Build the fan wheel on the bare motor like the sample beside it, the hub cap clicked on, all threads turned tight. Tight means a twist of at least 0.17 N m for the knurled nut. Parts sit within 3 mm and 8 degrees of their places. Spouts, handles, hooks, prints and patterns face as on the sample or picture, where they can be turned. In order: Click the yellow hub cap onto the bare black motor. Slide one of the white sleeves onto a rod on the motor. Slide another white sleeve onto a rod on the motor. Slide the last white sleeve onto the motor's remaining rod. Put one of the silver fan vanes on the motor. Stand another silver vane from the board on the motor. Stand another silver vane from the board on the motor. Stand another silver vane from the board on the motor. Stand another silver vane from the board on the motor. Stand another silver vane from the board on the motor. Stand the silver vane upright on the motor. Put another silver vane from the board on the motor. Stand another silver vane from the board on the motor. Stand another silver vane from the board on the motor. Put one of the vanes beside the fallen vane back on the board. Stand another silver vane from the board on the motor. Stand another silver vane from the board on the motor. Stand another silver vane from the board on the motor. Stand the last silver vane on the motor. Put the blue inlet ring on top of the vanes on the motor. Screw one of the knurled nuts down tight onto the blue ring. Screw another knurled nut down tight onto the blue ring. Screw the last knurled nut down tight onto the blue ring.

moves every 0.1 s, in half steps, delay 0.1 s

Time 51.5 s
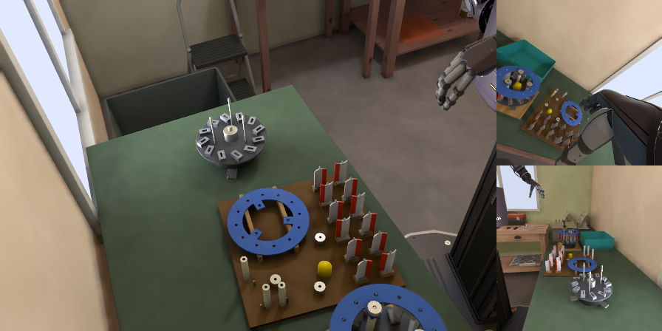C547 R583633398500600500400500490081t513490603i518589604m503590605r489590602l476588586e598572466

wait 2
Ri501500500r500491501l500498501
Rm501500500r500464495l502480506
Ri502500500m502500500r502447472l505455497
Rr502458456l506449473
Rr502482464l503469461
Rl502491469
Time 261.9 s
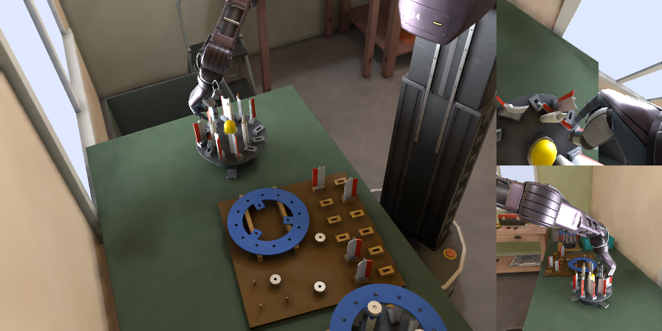C547 R456715493528596506405527513008t513525604i513554605m505537563r491534555l482533550e497641543

hold
R503508497
R503516497500502500500
R503522497
R503522497
R503522497500502500500
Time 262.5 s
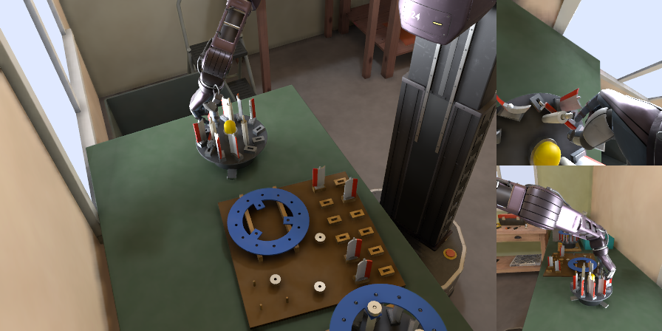C547 R456720492528596506405527514008t513525604i513554605m505537563r491534555l482533550e497644541

R503520497
R503512497
hold
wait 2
Rt500504500i500497500
hold
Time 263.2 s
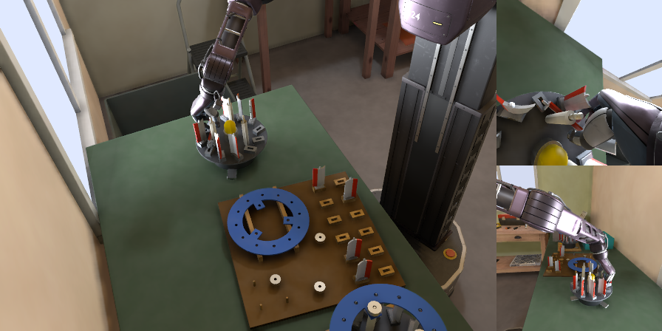C547 R456723492528596506405527515007t513525604i513554605m505537563r491534555l482533550e498645540

Rt500504500i500496500
Rt500504500i500496500
Rt500504500i500496500
Rt500504500i501496500
Rt500504500i501496500
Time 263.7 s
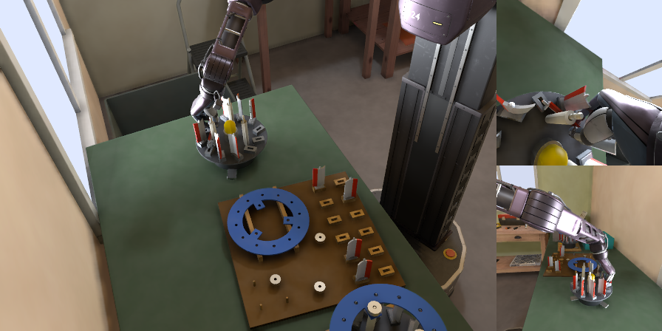C547 R456723492528596506405527515000t513532604i513548605m505537563r491534555l482533550e498645540

Rt500504500i501496500
Rt500501499i500499499
Rt500505498i500494498m500500499l500500499
Rt501510496i501490496m500500497r500500498l500500498
hold
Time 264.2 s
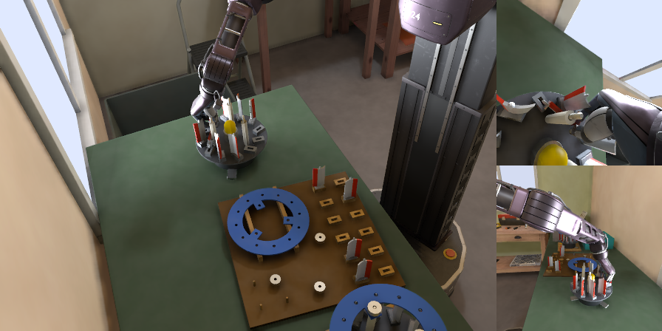C547 R456723492528596506405527515000t513533604i514545605m505537562r491534555l482533549e498645540

Rt501510496m500500497r500500498l501500498
Rm500500497r500500498l501500498
Rr500500498
Rt501509497m500500497r500500498l500500498
hold
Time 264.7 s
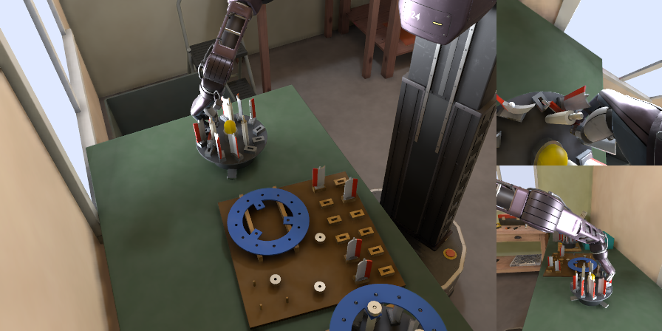C547 R456723492528596506405527515000t513534604i514545605m505537558r492534551l483533546e498645540

Rm500500497r500500498l500500498
hold
hold
R501492501m500501498r500501498l500501499
R500486500
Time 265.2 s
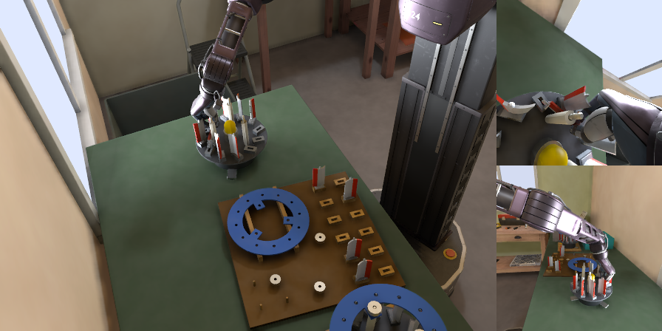C547 R456723492528596506405527515000t513534604i514545605m505537554r492534549l482533544e498645540

R500480500
R499478499
R497478500
R499476501
R501474501
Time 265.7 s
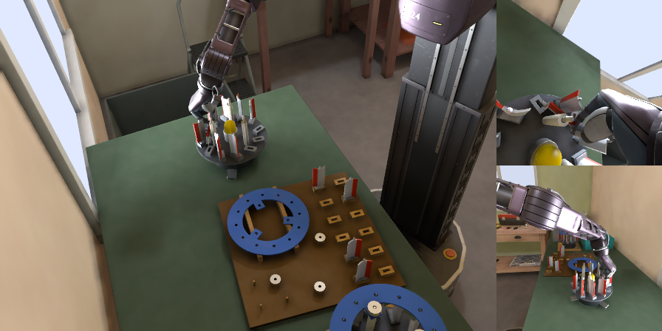C547 R455718492528596506405527515000t513534604i514545605m505538553r492535548l482534544e497643541

R503474500
R503474500
R503476497
R503484500
hold
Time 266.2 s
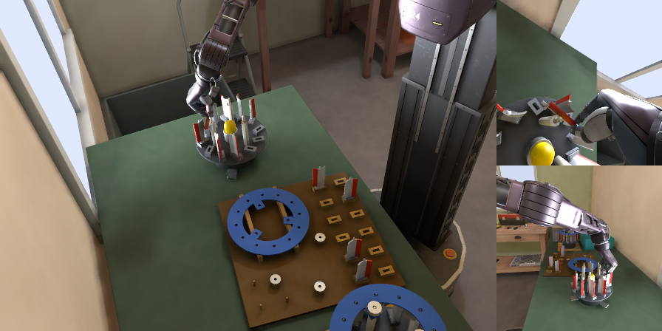C547 R455712492528596506405527515000t513534604i514545605m505538553r492535548l482534544e497641543

hold
hold
hold
R503480497
R503462497e498478507
R503452500e497468508
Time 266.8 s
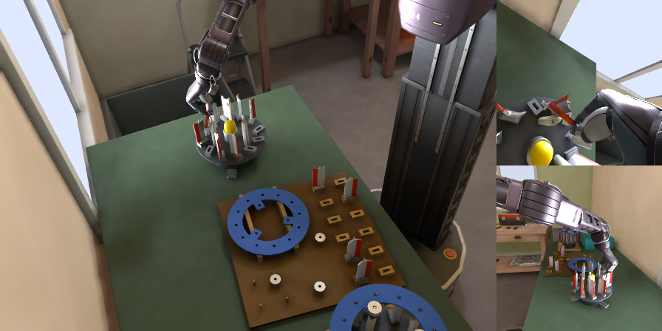C547 R455709492528596506405527515000t513534604i514545605m505538553r492535548l482534544e497639544

R503452500e498466510
R506448500499496501500e498464513
R506448500500492503500e500462514
R511460500498484507500
R517474500498474513500
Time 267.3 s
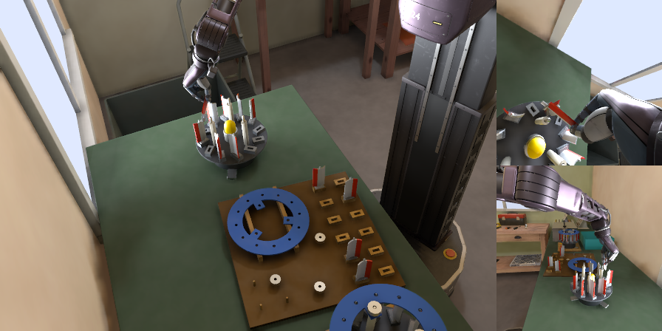C547 R456697492526596506404525511000t513534604i514545605m505538553r492535548l482534544e497630547

R520484503495468515500
R520486503495466515500
R520486500498466516500
R521486499502468517500
R521488499504468518500
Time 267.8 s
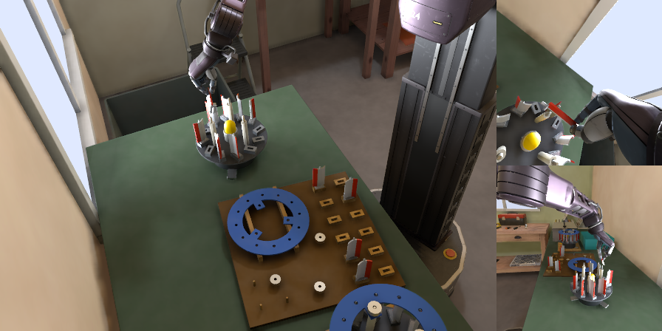C547 R459693493510599509402512482000t513534604i514545605m505538553r492535548l482534544e499629557

R520488500507468519500
R520488500507468519500
R521488499508470520500
R521490499511472520500
R523490498511472520500
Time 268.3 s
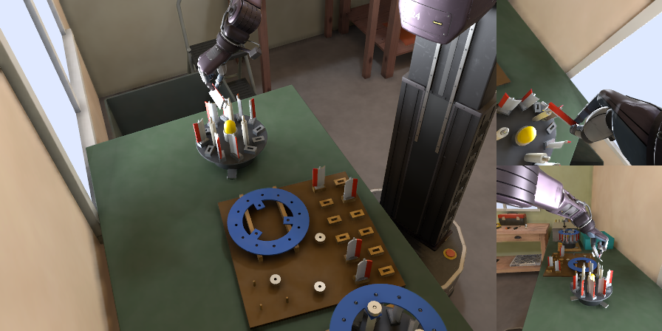C547 R464690493489598515410497456000t513534604i514545605m505538553r492535548l482534544e502629562

R520490498509472521500
R518492499511474523500
R521492499512476524500
R521492499512476524500
R521494499511476526500
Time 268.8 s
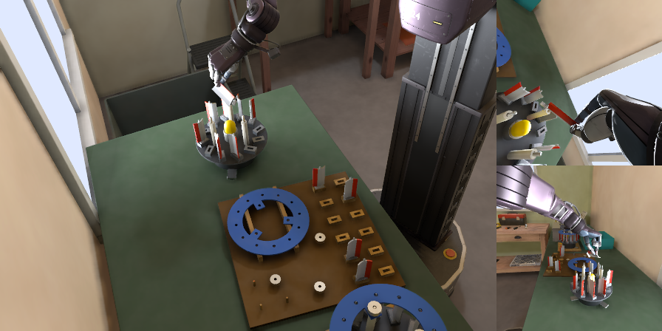C547 R468687493465592520425486435000t513534604i514545605m505538553r492535548l482534544e504630565

R521496499511476526500
R520496498511478526500
R518498499512478527500
R518498499512480527500
R521498499512480527500
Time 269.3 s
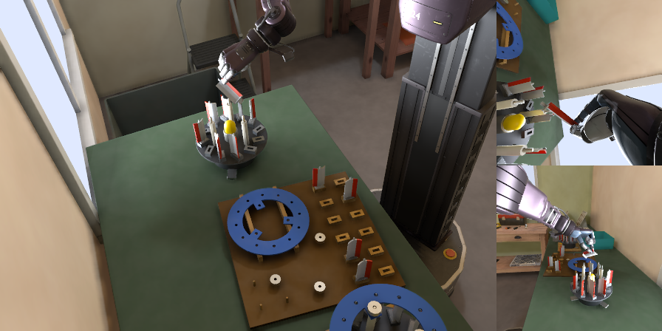C547 R471686493441578518445477420000t513534604i514545605m505538553r492535548l482534544e505632568

R521498499512480527500
R520500500509480527500
R518502499509480527500
R518502499509480527500
R520504500509482527500
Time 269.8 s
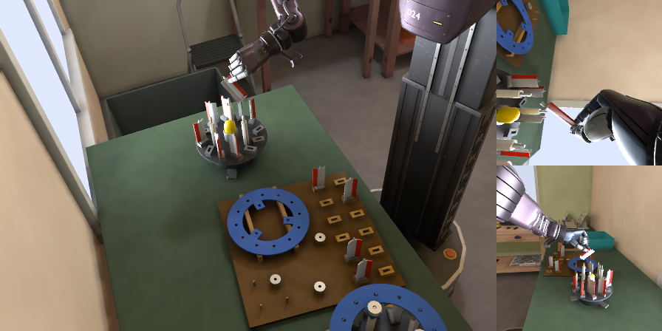C547 R475685494421560512466474409000t513534604i514545605m505538553r492535548l482534544e506635569

R520504500509482527500
R521506499509482527500
R520506500509482527500
R520508500508480526500
R520510500508480526500
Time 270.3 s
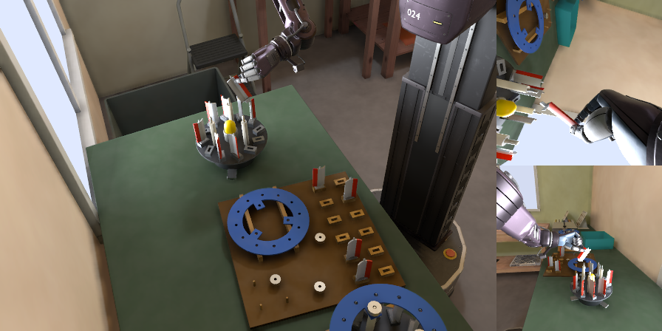C547 R480686494407538502488476404000t513534604i514545605m505538553r492535548l482534544e507638570

R520512500508482526500
R520512500508482523500e510516507
R518514502509482521500e512514513
R520514503509482521500
R520516503510482519500
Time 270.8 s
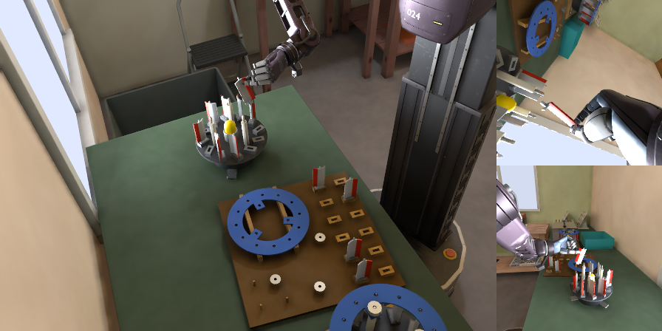C547 R484689494402518488509483402000t513534604i514545605m505538553r492535548l482534544e509641572

R521518502511482514500
R520520503511484512500
R520520503511484509500
R518522505514486506500
R517522503515488505500
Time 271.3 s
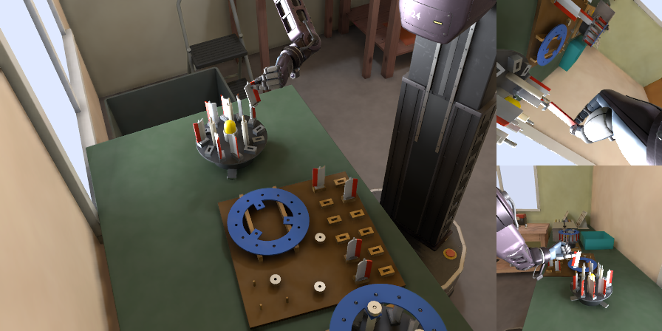C547 R489693495404508474526494404000t513534604i514545605m505538553r492535548l482534544e510642573

R516522502514490503500
R511528500513492502500
R507536499
R504544499503498500500
R501544499
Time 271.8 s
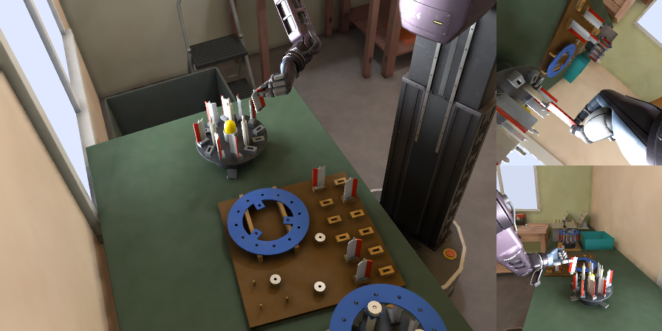C547 R492701495406509468532504405000t513534604i514545605m505538553r492535548l482534544e510645571

R501540499
R501526499
hold
hold
hold
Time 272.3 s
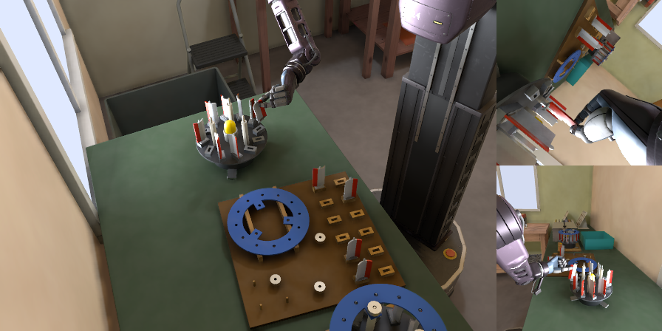C547 R492708496406509468532504405000t513534604i514545605m505538553r492535548l482534544e509648568

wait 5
R500500497
hold
hold
hold
R503500497499500501500
R503500497494502503500
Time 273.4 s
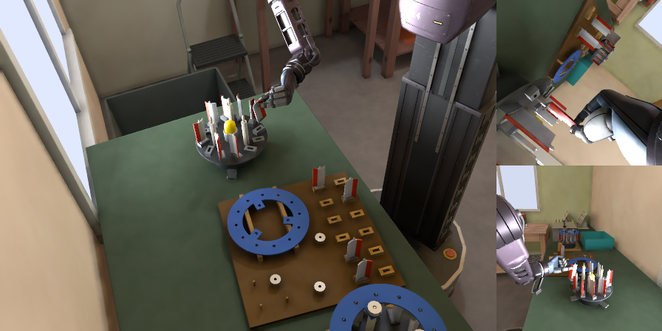C547 R492708495406509468532504405000t513534604i514545605m505538553r492535548l482534544e509648568

R501502499493502504500e506516500
R501502499494502506500
R501502499494502506500
R501502499494502506500
R501502499494502506500e507514502
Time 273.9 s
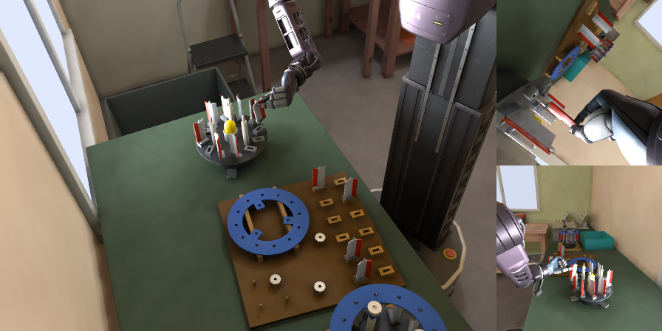C547 R492709495405503469531499405000t513534604i514545605m505538553r492535548l482534544e510652567

R501502499494502506500e510516504
R501502499494502506500e507516499
R501502499493502504500t502509497i502490496r500501499l500501499e506514497
R502502496493502504500
R500502497494502506500
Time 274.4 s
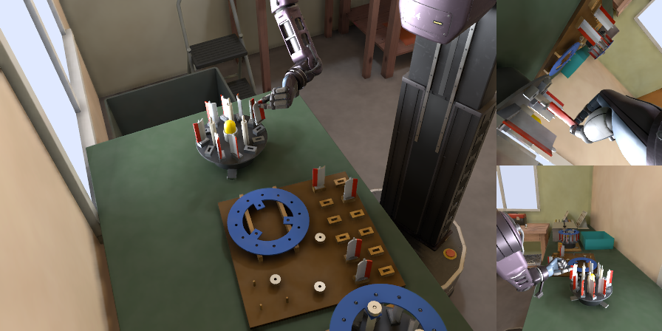C547 R492709495404497471529495404000t513534604i514545605m505538553r492536547l482534543e511656567

R501502499496502507500e508516500
R501502499494502506500
R503502497494502506500
R503502497494502506500e508516500
R501506499497502506500e511518503
